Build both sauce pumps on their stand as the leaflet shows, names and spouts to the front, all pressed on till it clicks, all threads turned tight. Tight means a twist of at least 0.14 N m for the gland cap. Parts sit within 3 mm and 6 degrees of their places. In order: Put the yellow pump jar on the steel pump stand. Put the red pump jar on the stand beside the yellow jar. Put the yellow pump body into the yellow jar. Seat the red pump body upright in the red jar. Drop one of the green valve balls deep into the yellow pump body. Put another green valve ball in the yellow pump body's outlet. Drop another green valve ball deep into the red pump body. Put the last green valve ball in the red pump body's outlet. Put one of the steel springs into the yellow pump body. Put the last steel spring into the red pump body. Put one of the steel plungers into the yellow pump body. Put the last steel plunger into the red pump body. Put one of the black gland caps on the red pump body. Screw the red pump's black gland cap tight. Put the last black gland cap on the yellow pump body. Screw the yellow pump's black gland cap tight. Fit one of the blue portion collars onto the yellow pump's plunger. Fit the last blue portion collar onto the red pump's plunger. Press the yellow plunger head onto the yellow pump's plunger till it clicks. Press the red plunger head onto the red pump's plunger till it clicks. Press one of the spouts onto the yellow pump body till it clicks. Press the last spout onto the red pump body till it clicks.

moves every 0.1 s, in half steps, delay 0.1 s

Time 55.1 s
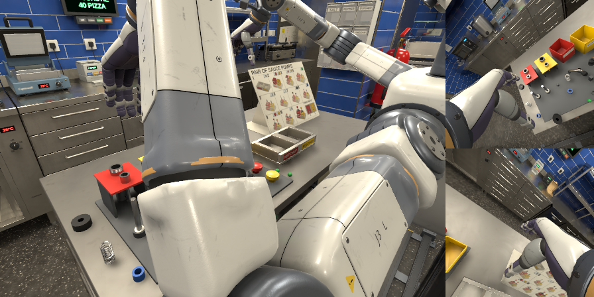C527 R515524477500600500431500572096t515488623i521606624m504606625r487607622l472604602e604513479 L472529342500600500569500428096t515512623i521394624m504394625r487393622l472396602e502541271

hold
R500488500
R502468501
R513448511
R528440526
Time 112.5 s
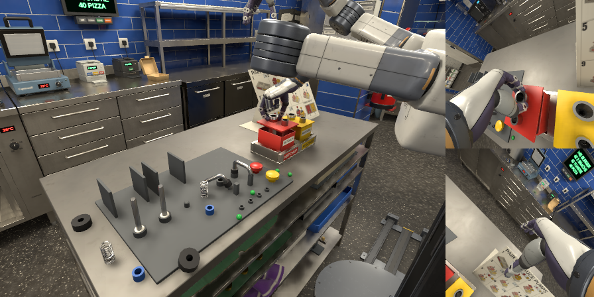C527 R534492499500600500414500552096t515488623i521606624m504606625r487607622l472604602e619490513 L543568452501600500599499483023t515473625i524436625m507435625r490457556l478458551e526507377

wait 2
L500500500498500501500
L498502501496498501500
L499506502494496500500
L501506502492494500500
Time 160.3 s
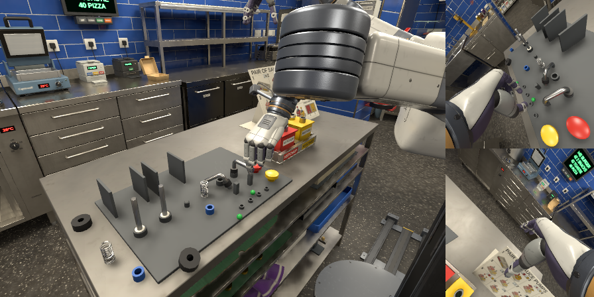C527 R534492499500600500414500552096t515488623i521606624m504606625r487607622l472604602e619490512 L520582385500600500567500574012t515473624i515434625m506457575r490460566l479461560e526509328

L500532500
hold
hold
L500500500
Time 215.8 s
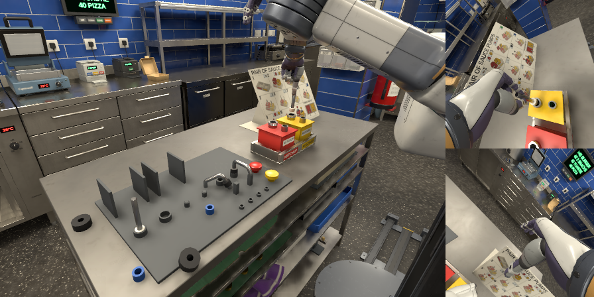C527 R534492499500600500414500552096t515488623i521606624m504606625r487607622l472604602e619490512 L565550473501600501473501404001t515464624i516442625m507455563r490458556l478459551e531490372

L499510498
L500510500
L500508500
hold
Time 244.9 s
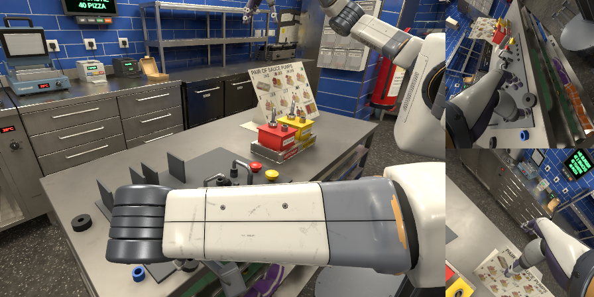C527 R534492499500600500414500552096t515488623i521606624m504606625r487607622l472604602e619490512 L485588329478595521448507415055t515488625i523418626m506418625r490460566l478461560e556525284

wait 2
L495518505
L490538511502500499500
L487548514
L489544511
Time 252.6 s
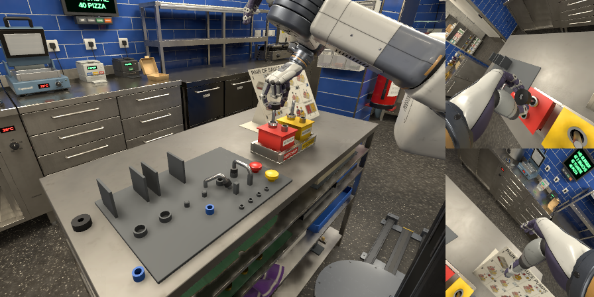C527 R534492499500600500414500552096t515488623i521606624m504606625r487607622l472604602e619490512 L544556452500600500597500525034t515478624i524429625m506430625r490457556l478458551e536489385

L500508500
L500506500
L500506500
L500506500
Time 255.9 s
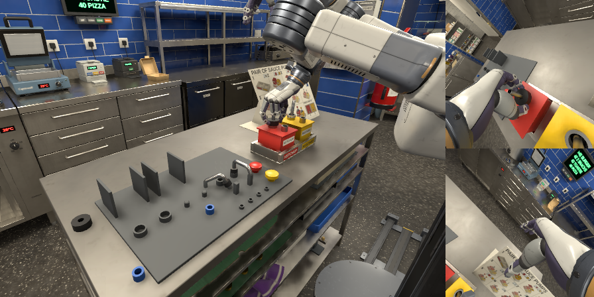C527 R534492499500600500414500552096t515488623i521606624m504606625r487607622l472604602e619490512 L544571451500600500597500525034t515478624i524429625m506430625r490457556l478458551e534496388

L500502500499588498500t503475493i498514497m500511496e476490432
L500502500499612498500t503474493
L500502500500616500500m500511496e471500400
L500502500500616500500
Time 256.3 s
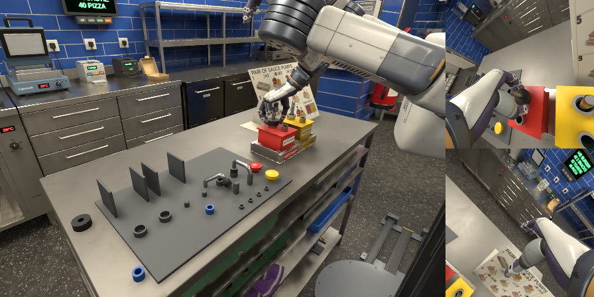C527 R534492499500600500414500552096t515488623i521606624m504606625r487607622l472604602e619490512 L544571451500600499591499459034t516478624i523429626m506430625r490457556l478458551e529495372

L502502499500616500500e478516394
L502502499501606498500
L502502499501594498500e498498436
L502502499499586498500
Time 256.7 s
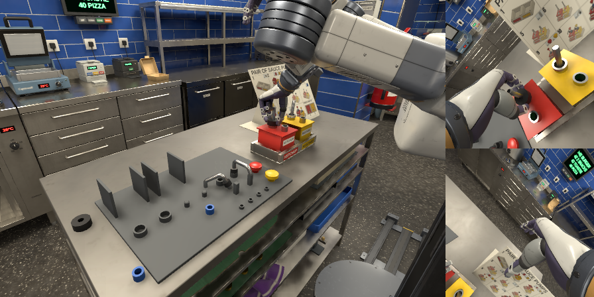C527 R534492499500600500414500552096t515488623i521606624m504606625r487607622l472604602e619490512 L544571451500600499547499412034t516478624i523429626m506430625r490457556l478458551e526498357

L502502499500578500500
L502502499500572500500
L502500499499570498500e491530490
L502500499499572498500
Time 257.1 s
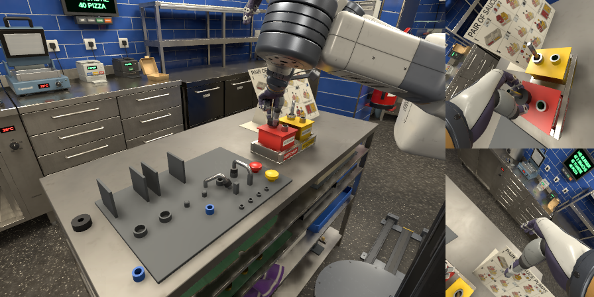C527 R534492499500600500414500552096t515488623i521606624m504606625r487607622l472604602e619490512 L544571451500600499495499400034t516478624i523428626m506430625r490457556l478458551e525499350

L502502499500576500500e486558508
L502502499500580500500t501475492i499515496
L502502499500594500500
L501502498500608500500e495556568
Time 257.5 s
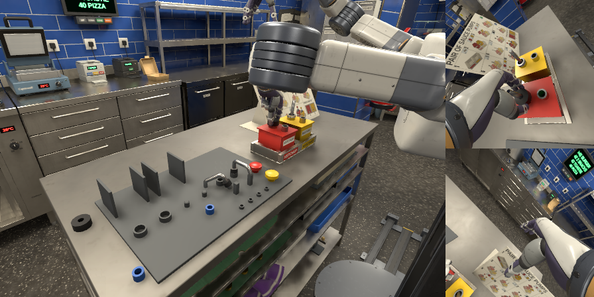C527 R534492499500600500414500552096t515488623i521606624m504606625r487607622l472604602e619490512 L544571452500600499445499416033t515478624i524429626m506430625r490457556l478458551e523509352

L499500498500614500500
L500500500501616502500e512522598
L500500500501616502500
L500500500501616502500e526506607
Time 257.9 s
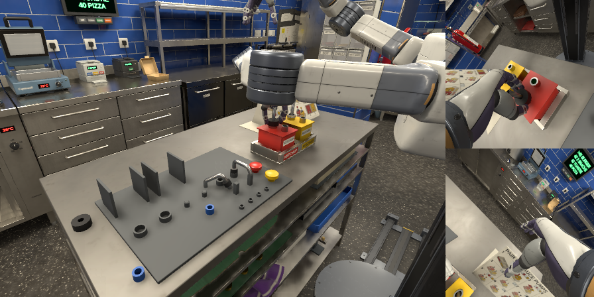C527 R534492499500600500414500552096t515488623i521606624m504606625r487607622l472604602e619490512 L544571452499600500401499490033t514478624i524429625m506430625r490457556l478458551e524519373

L500500500498616501500
L500500500499610502500e535492592
L500500500499572502500t504474493
hold
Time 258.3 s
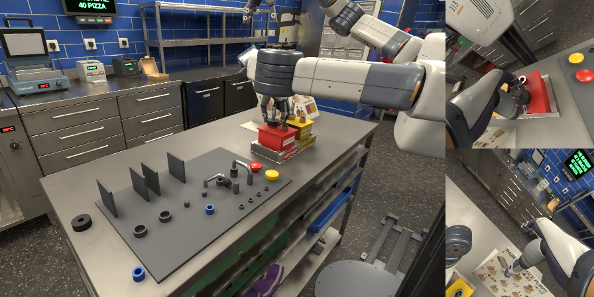C527 R534492499500600500414500552096t515488623i521606624m504606625r487607622l472604602e619490512 L544571452500600500415500553033t515478624i524429625m506430625r490457556l478458551e529520387

hold
L498500499
hold
Lt501487497i499507498m500506498
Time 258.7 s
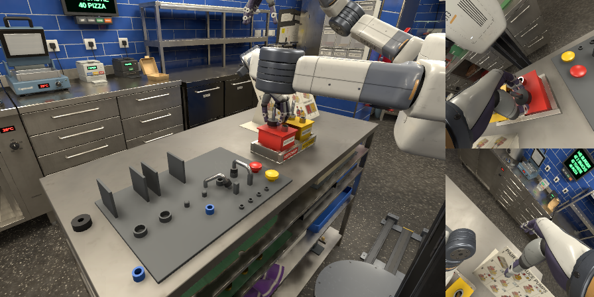C527 R534492499500600500414500552096t515488623i521606624m504606625r487607622l472604602e619490512 L544571452500600500418500558034t516478624i524429625m506430625r490457556l478458551e530519390

L499500496t500501500i500501500m500501500
Lt500502500i500498500m500498500
L499498496500498500500t500503500i500496500m500496500
L498494499500474500500t500505500i500493500m500493500r500501502l500501501
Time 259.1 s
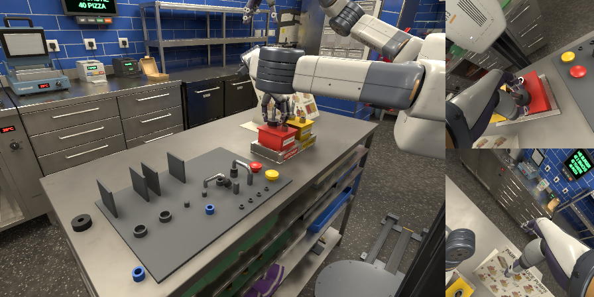C527 R534492499500600500414500552096t515488623i521606624m504606625r487607622l472604602e619490512 L544571451499600500418499558038t515481624i524428625m506429625r490457556l478458551e530519390

L500486500502434499500i500495500m500493500r500504504l500500503e479494452
L500484500502402499500t500502500m500496500r500501505l500501503e470492419
L499490498500386500500m500499500r500501503l501502506e468494405
L502498499499384498500t500499500r500499505e473496400
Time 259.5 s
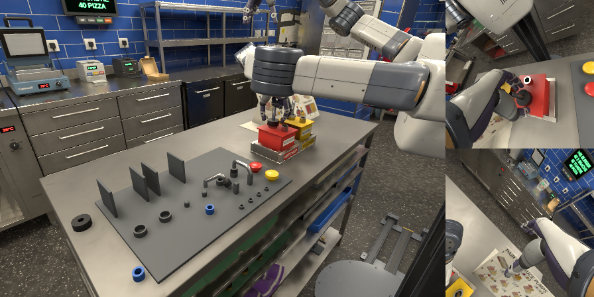C527 R534492499500600500414500552096t515488623i521606624m504606625r487607622l472604602e619490512 L544569451498600500401498513048t515485624i524422625m506422625r490459560l478459554e527518381

L502500501501382498500l500500503
L501500502502384499500l500500502e489472395
L500500500502386499500r500500502
L502498499502394499500e507434432
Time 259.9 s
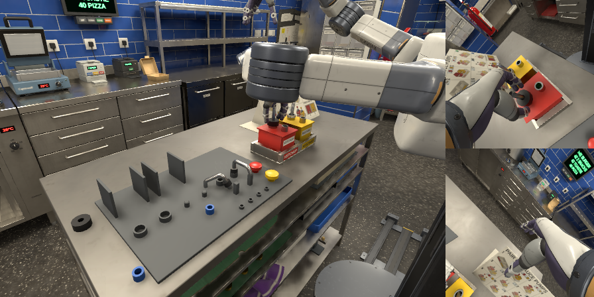C527 R534492499500600500414500552096t515488623i521606624m504606625r487607622l472604602e619490512 L544569451499600499422498437047t515484624i524422625m506422625r490459564l478460559e522515361

L502498501502408499500r500501501
L502498501502418499500r500501501e520412476
L501502502502426499500
L500500500500430500500
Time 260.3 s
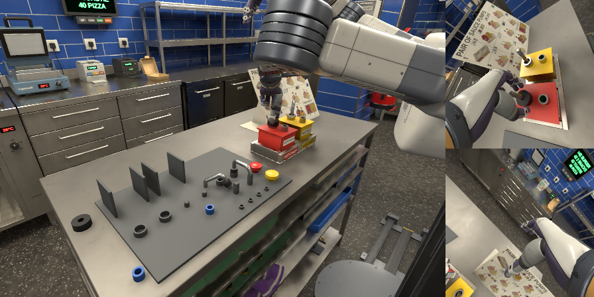C527 R534492499500600500414500552096t515488623i521606624m504606625r487607622l472604602e619490512 L544569452500600499475499403047t515484624i524422625m506422625r490460566l478461559e524501351

L500500500500434500500e523440517
L502500499500432500500e508480514
L500502500500424500500e491522515
L498500501500412500500e482544527
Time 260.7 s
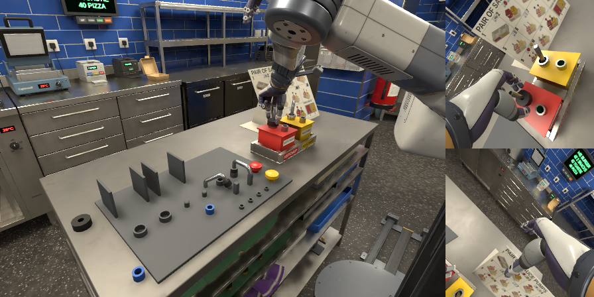C527 R534492499500600500414500552096t515488623i521606624m504606625r487607622l472604602e619490512 L544569451500600499521499402047t515484624i524422625m506422625r490460566l478461559e529489353

L497498503500402500500
L497498503500392500500
L499502502500384500500t500489500i500511500m500510500e521486602
L501510502500382500500t500488500i500512500m500511500
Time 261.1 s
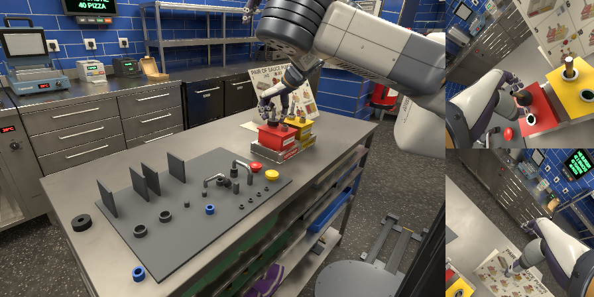C527 R534492499500600500414500552096t515488623i521606624m504606625r487607622l472604602e619490512 L544569452501600500585499447043t515482624i524424626m506424625r490460566l478461559e528494367

L500512500499402502500t500493500i499504500m500507500
L500510500498446501500t501495498i499500499m500499499e517500556
Lt503485496i498505498m500504498r500500497l501500498
Lt505476493i499511497m499509496
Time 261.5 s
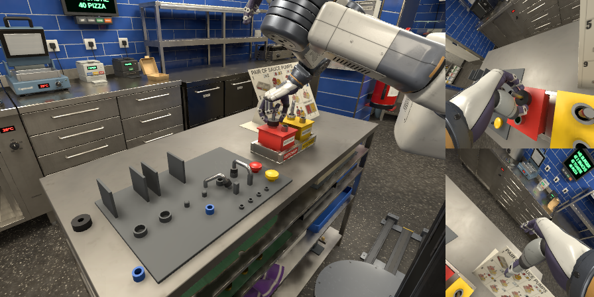C527 R534492499500600500414500552096t515488623i521606624m504606625r487607622l472604602e619490512 L544569452500600501599500488035t513478624i524428625m506428625r490460566l478461559e532493379

L498506499r500500497l501499497
Lt504476494i499513497m500511497r500500497
Lr500500497l500500498
L498506499498504501500r500500497l500500498
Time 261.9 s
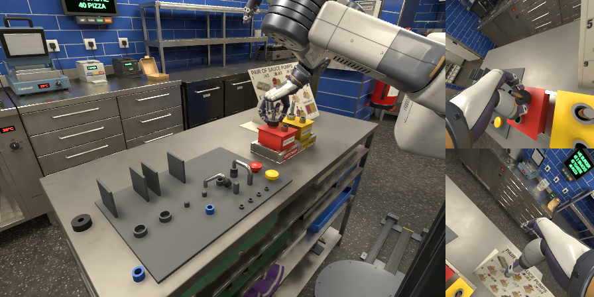C527 R534492499500600500414500552096t515488623i521606624m504606625r487607622l472604602e619490512 L544569452501600500599499488033t515477624i524430625m506429624r490460562l479460556e532493380

L498506501498538501500r500500497l500500498
L498508501499582498500
L498508501499610498500t502476493r500499497l500499498e474510401
L499508498500616500500e477516397
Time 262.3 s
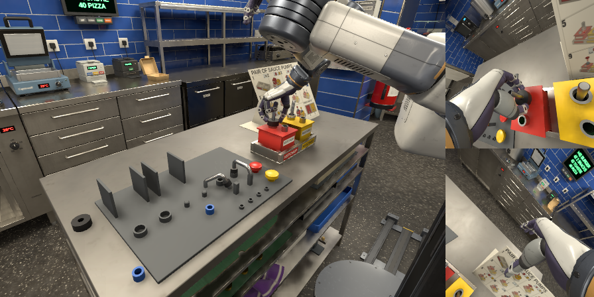C527 R534492499500600500414500552096t515488623i521606624m504606625r487607622l472604602e619490512 L544569452501600500589499455032t515477624i524430625m506429624r490460559l479460554e530494373

L500506500500608500500e485516411
L500508500500598500500r499499499l500499498e492508430
L500508500499590498500e497502451
L500506500499582498500e497508466
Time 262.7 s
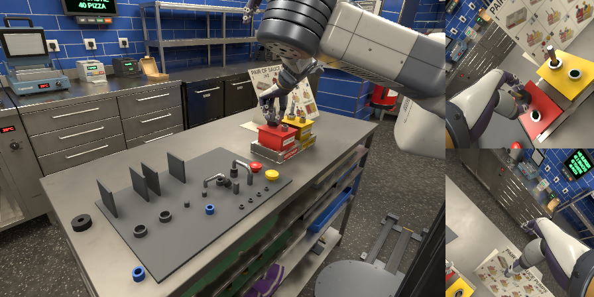C527 R534492499500600500414500552096t515488623i521606624m504606625r487607622l472604602e619490512 L544570451500600499531499405032t516477624i525430625m506429624r490458556l478458551e526495354

L498506501502574499500r500498499
L500506500502570499500e491532488
L500506500501572498500
L501506502501574498500e484560502
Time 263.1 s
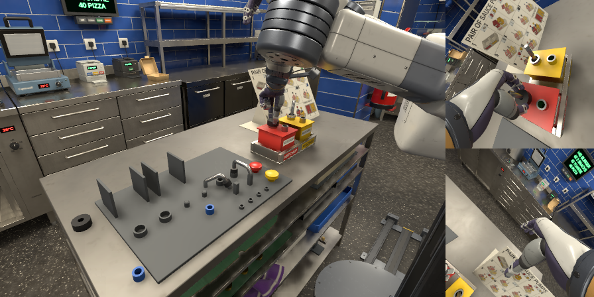C527 R534492499500600500414500552096t515488623i521606624m504606625r487607622l472604602e619490512 L544570451499600499487499401032t515477624i524430625m506429624r490457556l478458550e525498351

L500506500501576498500
L501506502500588500500
L501506502499602498500e492562554
L500506500499612498500
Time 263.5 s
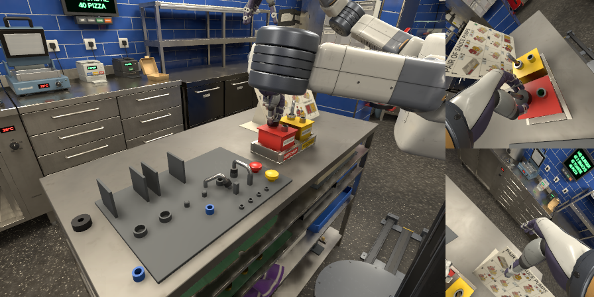C527 R534492499500600500414500552096t515488623i521606624m504606625r487607622l472604602e619490512 L544570451498600499437498422032t516477624i524430625m506429624r490457556l478458550e523510353

L500506500501616498500
L500506500499618498500e515526602
L500506500499618498500
L501506502499618498500e530504606
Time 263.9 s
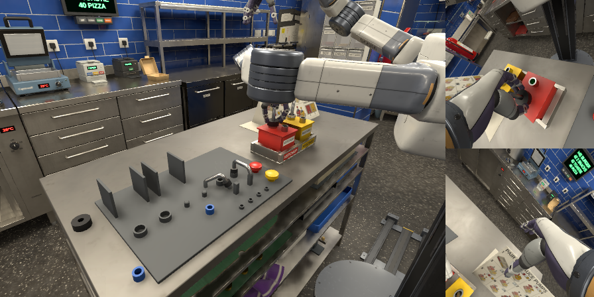C527 R534492499500600500414500552096t515488623i521606624m504606625r487607622l472604602e619490512 L544570451498600500400498500032t516477624i524430625m506429624r490457556l478458550e525518375

L500506500499618498500
L500506500499618498500e538486587
L501506502498618499500e543454577
L500506500498586499500e533452555
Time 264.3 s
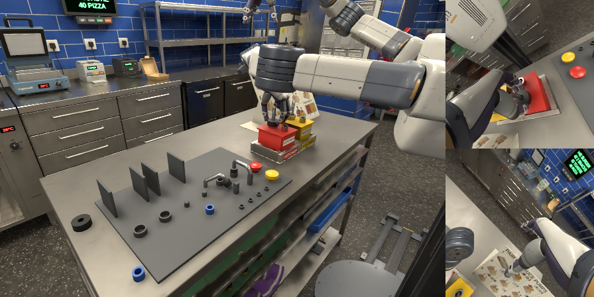C527 R534492499500600500414500552096t515488623i521606624m504606625r487607622l472604602e618491512 L544570451499600501430498572032t516477624i524430625m506429624r490457556l478458550e532515392

L502506499498544499500
hold
hold
hold
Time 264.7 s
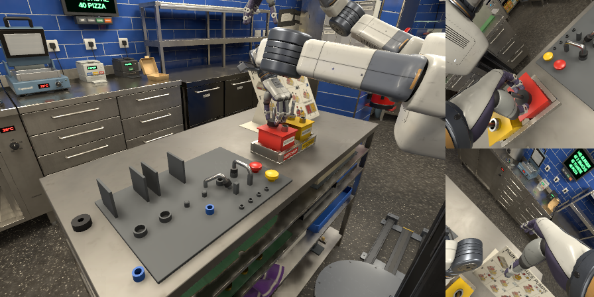C527 R534492499500600500414500552096t515488623i521606624m504606625r487607622l472604602e619490512 L544570451499600500445499583032t516477624i525430625m506429624r490457556l478458550e534511395

L500500500500500500500
Lt500476493i498511498
hold
hold
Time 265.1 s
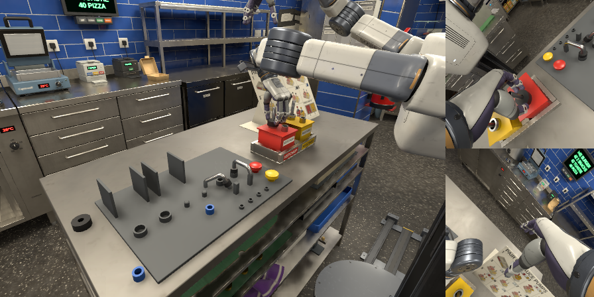C527 R534492499500600500414500552096t515488623i521606624m504606625r487607622l472604602e619490512 L544570451498600500445499583032t516477624i524430625m506429624r490457556l478458550e534511395

L500500500500500500500
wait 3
L500504500t501479494i498510497m500509497
L502506499501500498500t500491498i499504499m500504499
Lt500501500i500499500m500499500
L502502499499492498500t500503500i500497500m500497500
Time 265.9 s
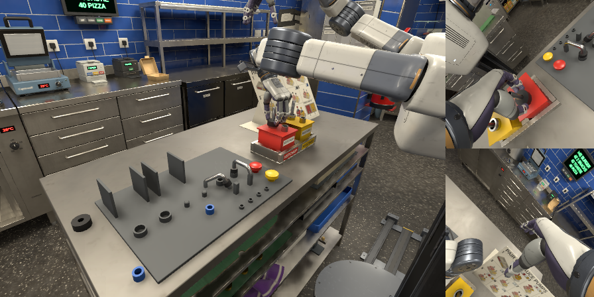C527 R534492499500600500414500552096t515488623i521606624m504606625r487607622l472604602e619490512 L544570451498600500445499583033t515477624i524430625m506429625r490457556l478458550e534511395

L500498500499454498500t500504500i500495500m500495500
L500494500500412500500t500505500i500492500m500493500r500502504l500501503e475502453
L499492498502388499500t500505500i500495500m500496500
L499494498502380499500t500503500r500502507l501502506e462498413
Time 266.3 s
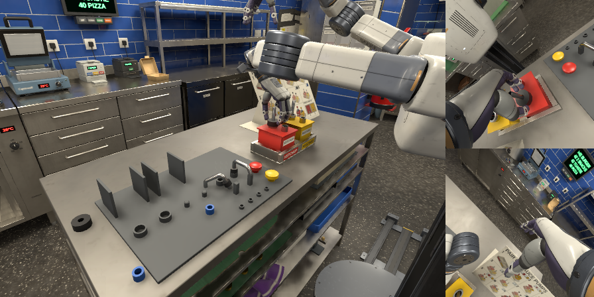C527 R534492499500600500414500552096t515488623i521606624m504606625r487607622l472604602e619490512 L544570451499600500423499564043t515482624i524424625m506424625r490457556l478458551e532512391

L502498499501380498500t500501500r500500504l500501503e465494402
L501498502501380498500r500500504l501502503
L501498502502380499500m500500501r500500502l501501503e480476394
L500500500502380499500t500494501i500506500m500505501r500501503l501501503
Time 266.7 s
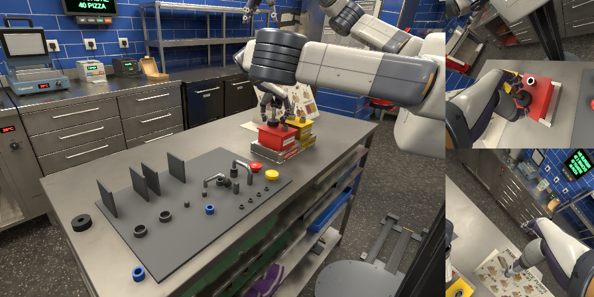C527 R534492499500600500414500552096t515488623i521606624m504606625r487607622l472604602e619490512 L544569451499600499403499477048t515485624i524422625m506422625r490459563l478461557e524510368

L500506500502382499500t500488500i500512500m500511500e502446413
L502510499502390499500t500488500m500511500
L502508499502426499500t500496499i499502499m500502499
L502506499502468499500t502487497i498504499m500505498r500500498l500499498
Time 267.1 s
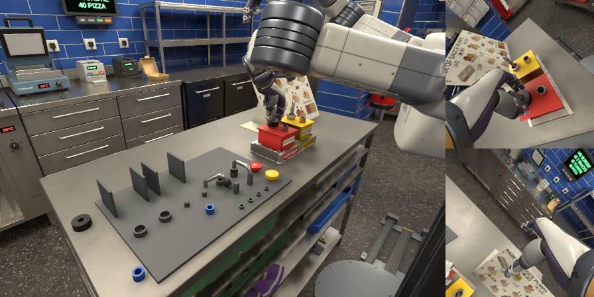C527 R534492499500600500414500552096t515488623i521606624m504606625r487607622l472604602e619490512 L544570451499600499440499420035t514479625i525429626m507429626r490460566l479461559e525501356

Lt505476494i498508498m499509496r500500497l501500497
Lt505474493i499509498m499511496l501500497
L500504500t505474492i499512497m500512496r500500497l501499497
Lr500500497l500500498
